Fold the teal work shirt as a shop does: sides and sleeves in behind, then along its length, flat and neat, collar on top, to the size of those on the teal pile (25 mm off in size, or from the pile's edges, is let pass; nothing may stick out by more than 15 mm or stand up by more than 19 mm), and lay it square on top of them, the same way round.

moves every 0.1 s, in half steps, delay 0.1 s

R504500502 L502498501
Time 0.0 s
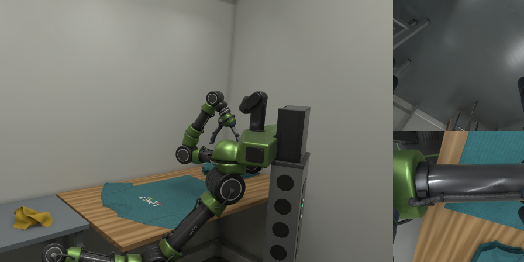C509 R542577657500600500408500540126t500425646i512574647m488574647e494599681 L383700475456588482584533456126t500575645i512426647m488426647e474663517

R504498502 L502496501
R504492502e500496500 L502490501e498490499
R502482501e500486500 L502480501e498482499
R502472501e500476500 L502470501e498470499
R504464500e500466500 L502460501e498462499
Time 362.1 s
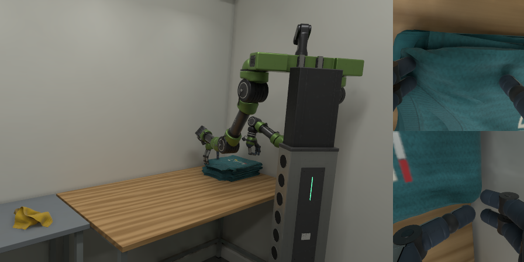C509 R607625804530591530567458561006t500508636i512532647m488531647e651589730 L535637808515597516572478566090t500554646i512447647m488447646e551589709

L501486498
L503480499
L503474499m500501500
L504470500
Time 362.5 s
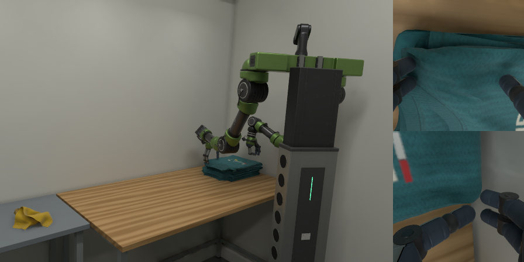C509 R607625804530591530567458561006t500508636i512532647m488531647e651589729 L535635808515597517572478566090t500554646i512447647m488446647e551589709

L510470502
L516470507
L524478511
L527486512
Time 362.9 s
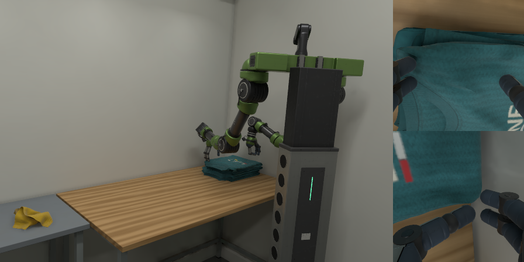C509 R607625804530591530567458561006t500508636i512532647m488531647e651589729 L537631809515597516572478566089t500554646i512447647m488447646e552589710

L531494514
L533498515
L531504514
L527508512
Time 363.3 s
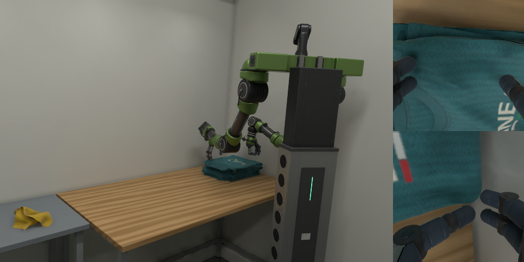C509 R607625804530591530567458561006t500508636i512532647m488531647e651589729 L542631812515597516572478566089t500554646i512447647m488447646e553589711

L520514509
L514516504
L506516501
L503512499
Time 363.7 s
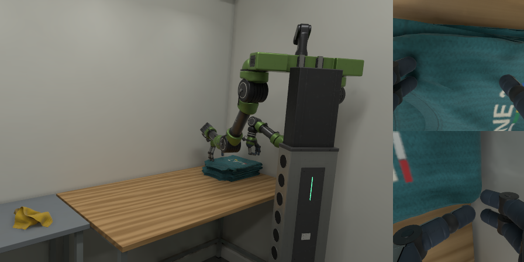C509 R607625804530591530567458561006t500508636i512532647m488531647e651589729 L544633813515597516572478566089t500554646i512447647m488447646e554588712

hold
hold
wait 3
L501500498
L501502498
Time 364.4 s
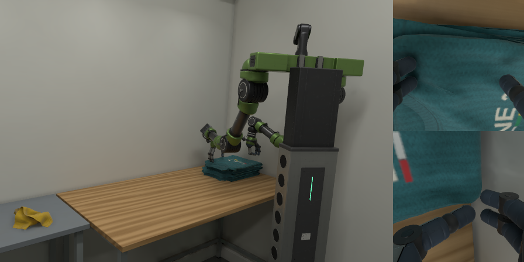C509 R607625804530591530567458561006t500508636i512532647m488531647e651589729 L544634813515597516572478566089t500554646i512447647m488447646e554588712

L500502500
hold
L498500504
L497498503
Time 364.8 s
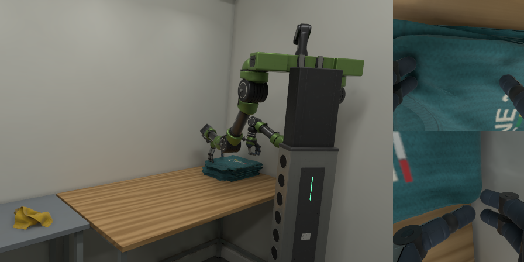C509 R607625804530591530567458561006t500508636i512532647m488531647e651589729 L544635813515597516572478566089t500554646i512447647m488447646e554588712

L496498505
L495498506
L495498506
L495498506i500500499
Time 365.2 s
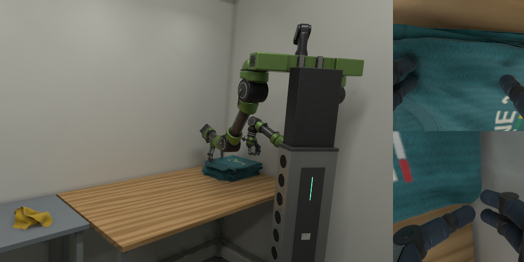C509 R607625804530591530567458561006t500508636i512532647m488531647e651589729 L543635814515597516572478566089t500554646i512447647m488447646e553587713

L495498506
L495498506
L496500505i500499500
hold
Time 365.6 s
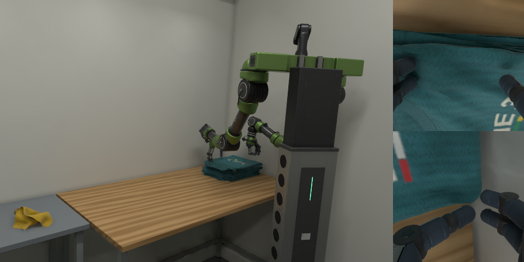C509 R607625804530591530567458561006t500508636i512532647m488531647e651589729 L542635815515597516572478566089t500554646i512447646m488447646e553586714

hold
L500498500
hold
Li500500501
hold
Li500501501
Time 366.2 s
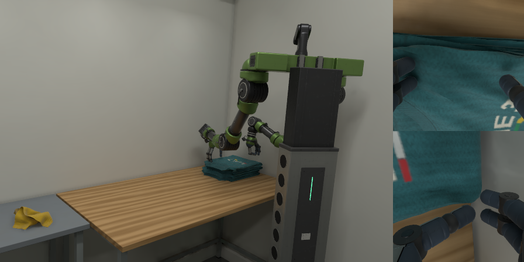C509 R607625804530591530567458561006t500508636i512532647m488531647e651589729 L541635816515597516572478566089t500554646i512447647m488447646e552586715

hold
Li500501500
L501500498
L501502498
L501504498
hold
Lm500499500
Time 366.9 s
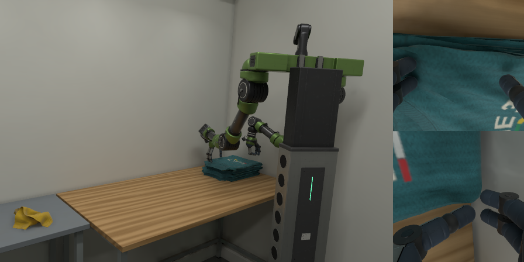C509 R607625804530591530567458561006t500508636i512532647m488531647e651589729 L541635816515597516572478566089t500554646i512447647m488447646e552586715

Li500500499
L503498499
L503494499
L503490499
L503482499i500499500
L501476498
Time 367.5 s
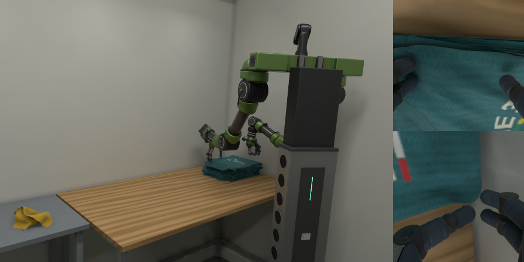C509 R607625804530591530567458561006t500508636i512532647m488531647e651589729 L541635816515597516572478566089t500554646i512447646m488447647e552586715

L501468498
L502462496
L503468497
hold
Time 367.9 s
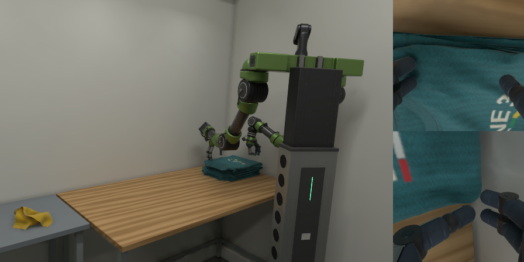C509 R607625804530591530567458561006t500508636i512532647m488531647e651589729 L541630816515597517572478566090t500554646i512447646m488447647e552586715

hold
hold
hold
L501492498t500504500i500496500m500496500
L503486499499500502500t500513500i500488500m500488500
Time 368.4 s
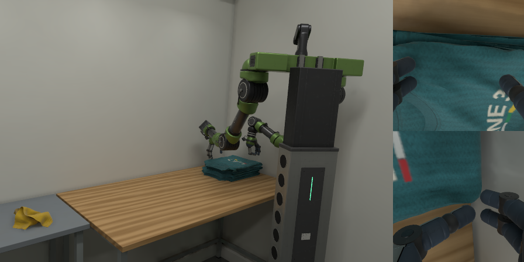C509 R607625804530591530567458561006t500508636i512532647m488531647e651589729 L541629816515597516572478566090t500554646i512447646m488447647e552586715

L502476501t500520500i500480500m500480500
L505466502498500504500i500484500m500484500
L507454503498500505500i500490500m500490500
L509446504498500505500t500503500
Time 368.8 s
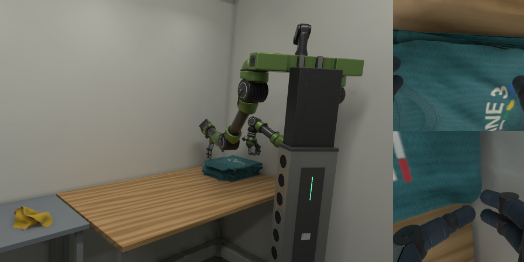C509 R607625804530591530567458561006t500508636i512532647m488531647e651589729 L542625816514598516572479566126t500573646i512427646m488427647e553585716

L511438505497500507500t500501500
L512436508497500507500
L516434509497500507500
L517436512497500507500
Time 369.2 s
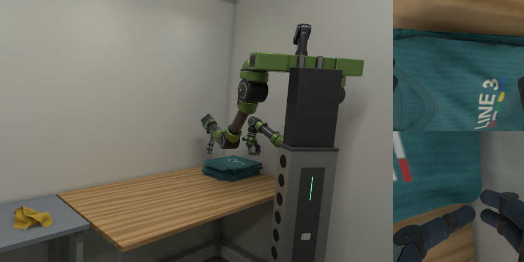C509 R607625804530591530567458561006t500508636i512532647m488531647e651589729 L543617817511598514573482566126t500575646i512425646m488425647e553583719

L518436513496500509500
L519438515496500509500
L520438518496500509500
L520440518496500509500
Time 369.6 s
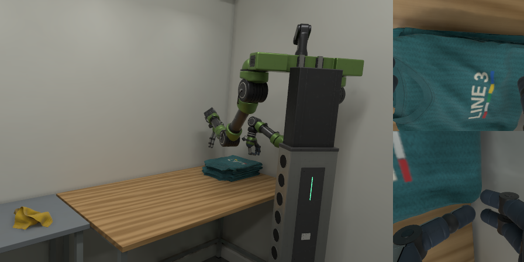C509 R607625804530591530567458561006t500508636i512532647m488531647e651589729 L545607820506599512574487566126t500575646i512426647m488426647e554580723

L519446517496500509500
L519454515497500507500
L517464512
L512474508498500504500
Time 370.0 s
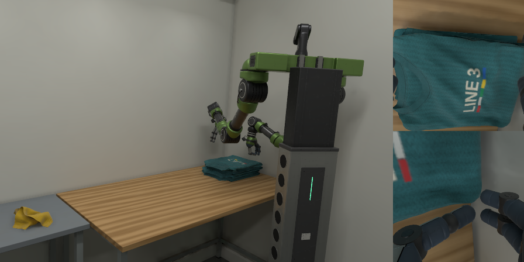C509 R607625804530591530567458561006t500508636i512532647m488531647e651589729 L548599823502599510574492567126t500575646i512426647m488426647e555577728

hold
L504490502
hold
hold
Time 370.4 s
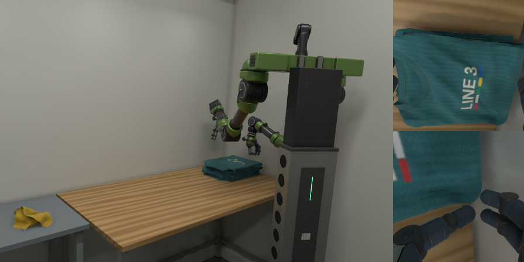C509 R607625804530591530567458561006t500508636i512532647m488531647e651589729 L549597824501600510574493567126t500575646i512426647m488426647e556575729

hold
R497500501 L500496496
R491500505 L497494492
R480502511 L494490489503500499500
R471506515 L490488482
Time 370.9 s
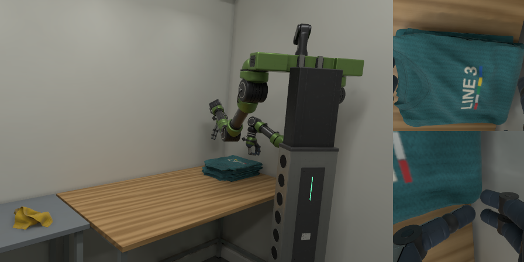C509 R607625804530591530568458561006t500508636i512532647m488531647e650588730 L548596823501600510574493567126t500575646i512426647m488426647e555576729

R463510518 L486484478503500497500
R457514522 L481480474504500495500
R454520523 L477476468504500495500
R453522525 L475472464505500494500
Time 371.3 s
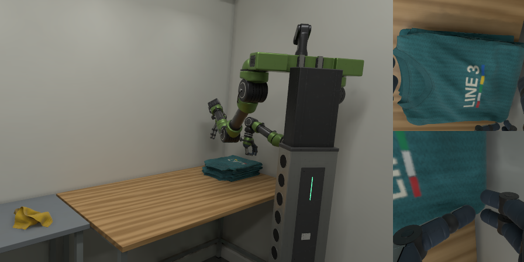C509 R601627807530591529567458561006t500508636i512532647m488531647e646584734 L546594820502599512574490567126t500575646i512426647m488426647e554577726

R452528522 L473470459505500494500
R455532521 L470468455505500494500
R461538518 L469468453507500494500
R472542514 L469468453508502493500
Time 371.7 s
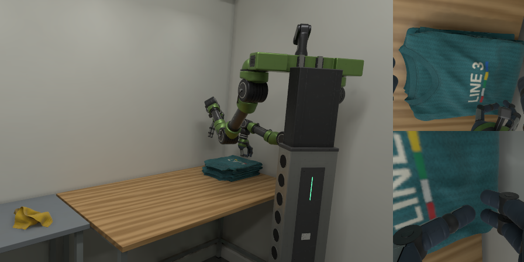C509 R593631811530591529567458561006t500508636i512532647m488531647e641579738 L542590815506599515574486566126t500575646i512426647m488426647e551579723

R482544510 L468470450508502493500
R490542507 L468470450506502492500
R497536503 L470470451506500492500
R500526500 L470472451505500494500
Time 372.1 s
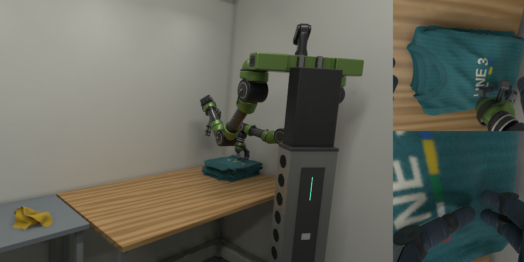C509 R590638813530591530567458561006t500508636i512532647m488531647e639577740 L536585807510598519573480565126t500575646i512426647m488426647e547582719

R501516498 L470472451505500494500
L468472450505502494500
L469474448505502494500
R503498499 L469474448508502493500
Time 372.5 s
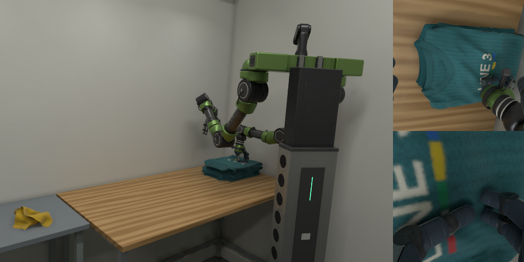C509 R590641813530591530567458561006t500508636i512531647m488531647e639577740 L531581800514597522573475564126t500575646i512426647m488426647e544583715

R503492499 L471476447
R503486499 L470476449505500494500
R503476499 L471476447505500494500
R503470497 L471476447506500492500
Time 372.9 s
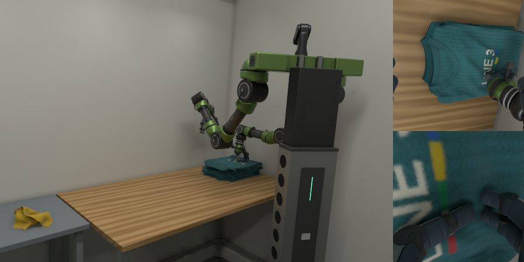C509 R590640813530591530567458561006t500508636i512531647m488531647e639577740 L526578793517595525572471563126t500575646i512426647m488426647e541584711

R501462494 L469476447508500493500
R499458488 L470476445505500494500
R494456471 L470478445505502494500
R488458453 L472480446505502494500
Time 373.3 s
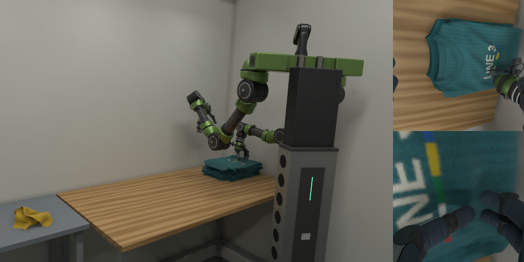C509 R589635813530591530568458561006t500508636i512531647m488531647e639578739 L521574785521594528571466562126t500575646i512426647m488426647e537585707

R482466439 L474480446505502494500
R479476431 L475482449505500494500
R477486430 L477484454504500495500
R474494431 L479486460504500495500
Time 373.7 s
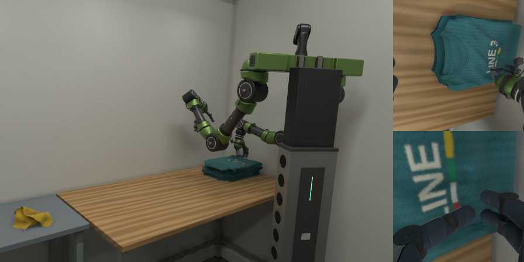C509 R586630804530591530567458561006t500508636i512531647m488531647e639581733 L516571777524592531570461560126t500575646i512426647m488426647e534586703

R472498432 L485488465
R470498431 L489490471503500497500
R468498430 L493492477
R467498428 L495494482
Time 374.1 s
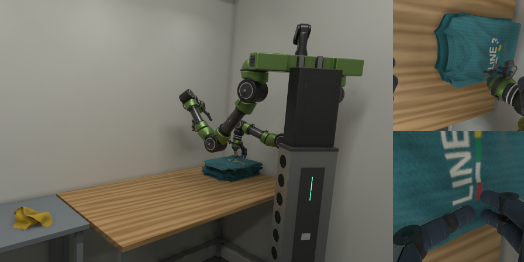C509 R581629794530591530567458561006t500508636i512531647m488531647e639584728 L513570772526591533569459559126t500575646i512426647m488426647e533586701

R466498430
R466498430 L499496493
R468500430
R468500430
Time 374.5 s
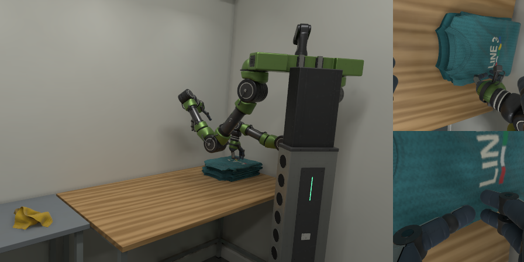C509 R576629783530591530567458561006t500508636i512531647m488531647e637586723 L513569770526591533569458559126t500575646i512426647m488426647e532586700

R469504429
R469508424
R470516427
R473524433
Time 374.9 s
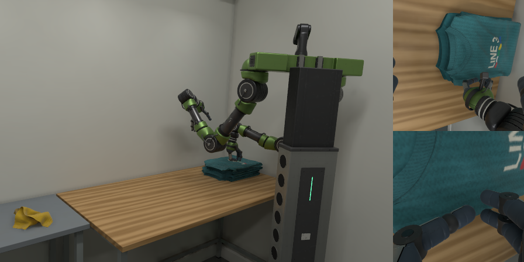C509 R570630772530591530567458561006t500508636i512531647m488531647e636587718 L512569770526591533569458559126t500575646i512426647m488426647e532586700

R481530450
R486534467
R494536484
R497536492
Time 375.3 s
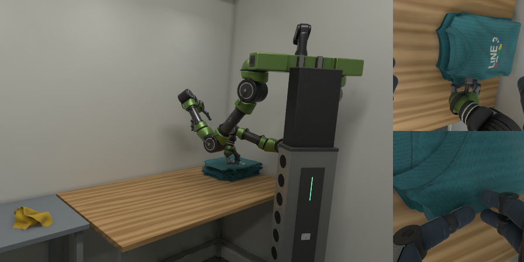C509 R567635765530591530567458561006t500508636i512531647m488531647e636588715 L512569770526591533569458559126t500575646i512426647m488426647e532586700

R500532496
R502524496
R502516496
hold
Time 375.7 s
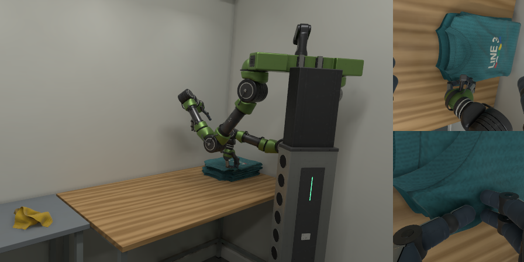C509 R566640764530591530567458561006t500508636i512531647m488531647e636588714 L513569770526591533569458559126t500575646i512426647m488426647e532586700

hold
R503500499
hold
hold
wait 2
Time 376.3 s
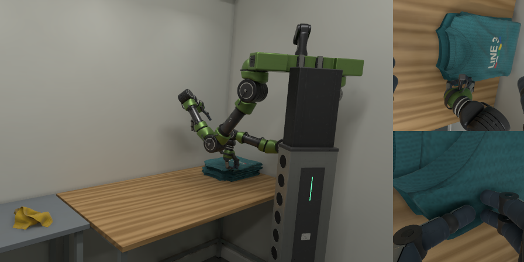C509 R566640764530591530567458561006t500508636i512531647m488531647e636588714 L512569770526591533569458559126t500575646i512426647m488426647e532586700

R503500499
R503502499
R503504499
R503504499
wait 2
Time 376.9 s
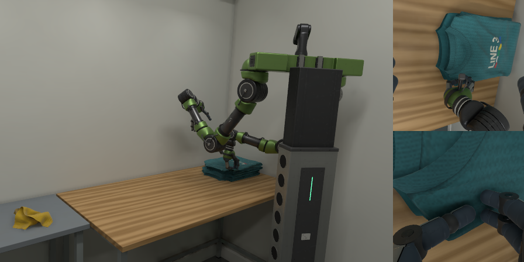C509 R566641764530591530567458561006t500508636i512532647m488531647e636588714 L512569770526591533569458559126t500575646i512426647m488426647e532586700

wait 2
R503496499
R503490499
R503482499
R503474499
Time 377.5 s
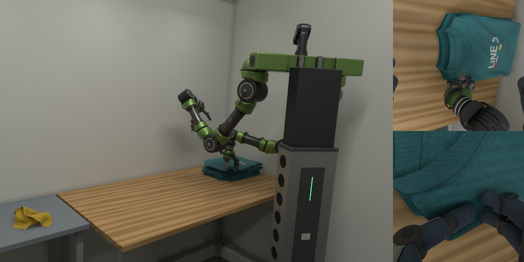C509 R566640764530591530567458561006t500508636i512531647m488531647e636588714 L512569770526591533569458559126t500575646i512426647m488426647e532586700

R501464498
R501460498
R501468498
hold
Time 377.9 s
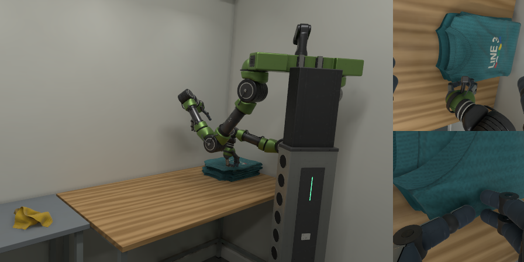C509 R566635764530591530567458561006t500508636i512531647m488531647e636588715 L512569770526591533569458559126t500575646i512426647m488426647e532586700

R503490499
hold
hold
hold
hold
